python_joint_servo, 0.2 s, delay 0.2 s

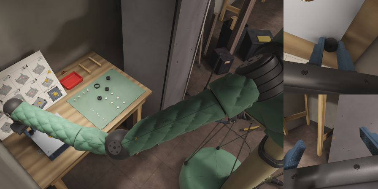R joints -44 21 -20 101 164 -29 -7, 243 -120 693, 80 58 -14, 59 -73 34, 110. L joints 37 50 -15 50 49 -89 -4, 770 868 939, 1 1 -100, -29 96 0, 25. Torso joints 891. Base. Camera -17 894 1983, 44 -45 -78, -69 -72 3
right.servo_j([-0.770, 0.361, -0.344, 1.768, 2.861, -0.514, -0.122])
right.gripper.move(0.110)
left.servo_j([0.646, 0.881, -0.267, 0.872, 0.848, -1.547, -0.078])
left.gripper.move(0.025)
torso.move(0.891)
base.move(0.000, 0.000, 0.000)

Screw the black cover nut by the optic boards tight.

left.servo_j([0.672, 0.918, -0.382, 0.870, 0.931, -1.520, -0.952])
left.gripper.move(0.000)
